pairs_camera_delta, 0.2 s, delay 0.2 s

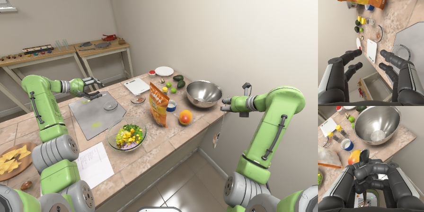R 330 3 607, -19 8 98, 97 14 18, 0, tips 19 16 124, 18 -15 93, -18 -21 97, -18 9 125. L -347 -97 693, 61 -5 79, -38 86 34, 42, tips 19 29 147, 18 -29 147, -18 -29 147, -18 29 147. Base. Head 0 45. Camera 650, 0 -71 -71

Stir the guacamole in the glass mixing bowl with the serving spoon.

R: position x=-1 y=+0 z=-1 rotation rx=-0.1 ry=+0.0 rz=+0.0 thumb thumb_x=+0 thumb_y=+13 thumb_z=-14 index index_x=+0 index_y=-7 index_z=-1 middle middle_x=+0 middle_y=-1 middle_z=+1 ring ring_x=+0 ring_y=+10 ring_z=-8 | L: position x=-1 y=+0 z=-1 grip=-1 thumb thumb_x=+0 thumb_y=-1 thumb_z=+0 index index_x=+0 index_y=+0 index_z=+0 middle middle_x=+0 middle_y=+0 middle_z=+0 ring ring_x=+0 ring_y=+0 ring_z=+0 | base forward=-103 left=+64 turn_left=+8.3
